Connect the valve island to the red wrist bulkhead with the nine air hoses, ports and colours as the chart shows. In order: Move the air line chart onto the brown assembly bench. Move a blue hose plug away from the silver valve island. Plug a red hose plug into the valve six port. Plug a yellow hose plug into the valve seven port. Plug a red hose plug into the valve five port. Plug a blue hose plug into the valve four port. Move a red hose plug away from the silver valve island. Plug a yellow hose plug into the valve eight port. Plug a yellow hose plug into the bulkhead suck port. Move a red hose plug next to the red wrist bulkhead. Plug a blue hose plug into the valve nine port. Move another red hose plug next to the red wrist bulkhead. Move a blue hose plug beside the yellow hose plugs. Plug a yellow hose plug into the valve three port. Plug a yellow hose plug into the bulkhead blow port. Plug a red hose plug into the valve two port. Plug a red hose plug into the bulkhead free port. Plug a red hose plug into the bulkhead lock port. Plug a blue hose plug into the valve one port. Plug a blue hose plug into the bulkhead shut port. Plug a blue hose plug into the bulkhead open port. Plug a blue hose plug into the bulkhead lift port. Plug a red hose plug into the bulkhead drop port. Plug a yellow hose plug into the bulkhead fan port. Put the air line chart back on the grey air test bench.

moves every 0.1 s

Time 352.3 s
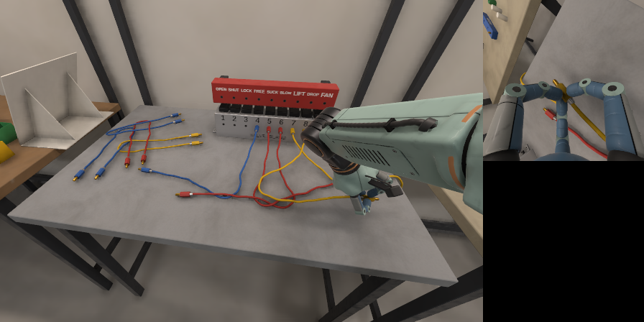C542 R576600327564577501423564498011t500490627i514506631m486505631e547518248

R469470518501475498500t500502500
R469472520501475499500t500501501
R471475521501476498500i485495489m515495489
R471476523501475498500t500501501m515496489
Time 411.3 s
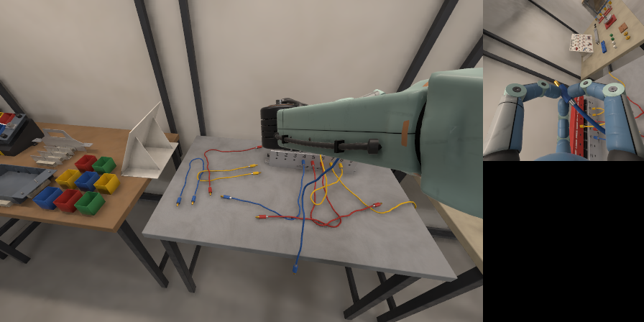C542 R576558346594513532487599496013t500487631i514508632m486508632e543516251

R544534493495499507500
R542536495494498508500
R540538495494496509500
R537539495495495510500
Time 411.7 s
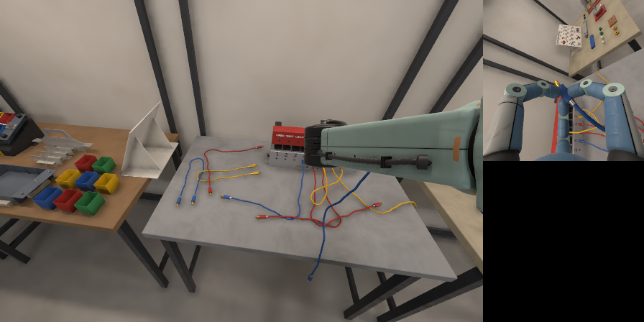C542 R595575343590527534476596488014t500487631i514508632m486508632e547514248

R536540497495493512500
R537538503496492515500
R538538509496491516500
R536539515494488515500
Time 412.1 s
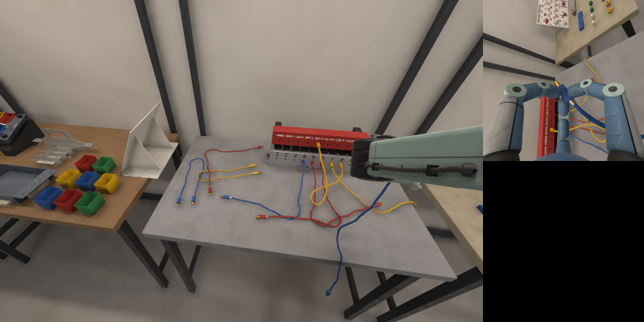C542 R611593345577547542458588478013t500487631i514508632m487508632e551514248

R531540519492486513500
R527542520491483511500
R523544522491481511500
R517546525493479512500
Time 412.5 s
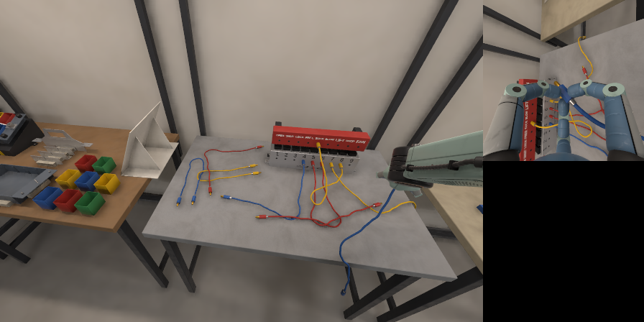C542 R622613354555566551452575455013t500487631i514508632m487508632e559518258

R512543527496478512500
R507529520499484509500
R503515512500491505500
R500508507500494503500
